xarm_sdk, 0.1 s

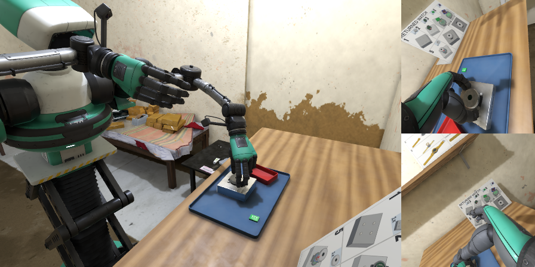R 450 116 399, 43 83 -35, 88 -48 -6, 96, tips 15 -12 123, 21 106 124, 4 106 125, -13 107 122, -28 104 102. L 482 329 54, -1 1 -100, -79 61 2, 59, tips 15 -10 124, 24 -84 126, 6 -83 125, -10 -40 66, -22 -40 59. Base. Camera 851 -250 502, -62 68 -39, 75 66 -3
right.set_servo_cartesian([449.7, 115.8, 399.1, -170.2, -69.1, 52.2])
right.set_gripper_position(850)
right.move_thumb(14.9, -12.0, 123.1)
right.move_index(21.1, 105.6, 124.2)
right.move_middle(3.9, 106.3, 125.3)
right.move_ring(-12.6, 106.7, 121.6)
right.move_little(-28.1, 104.3, 102.2)
left.set_servo_cartesian([481.6, 329.0, 53.9, 179.1, 0.1, -127.8])
left.set_gripper_position(519)
left.move_thumb(15.0, -9.8, 124.4)
left.move_index(24.2, -83.8, 125.7)
left.move_middle(6.1, -83.0, 125.5)
left.move_ring(-9.8, -40.3, 66.1)
left.move_little(-21.6, -39.6, 59.1)
base.move(0.0, 0.0, 0.0)

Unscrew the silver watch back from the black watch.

right.set_servo_cartesian([449.6, 115.9, 399.0, -170.2, -69.2, 52.2])
left.set_servo_cartesian([482.5, 328.2, 54.5, 179.6, -0.4, -151.8])
left.set_gripper_position(523)
left.move_thumb(15.1, -9.5, 124.4)
left.move_index(24.2, -84.0, 125.7)
left.move_middle(6.1, -83.1, 125.5)
left.move_ring(-9.8, -40.2, 65.4)
left.move_little(-20.8, -38.9, 59.7)
base.move(0.1, 0.1, 0.0)
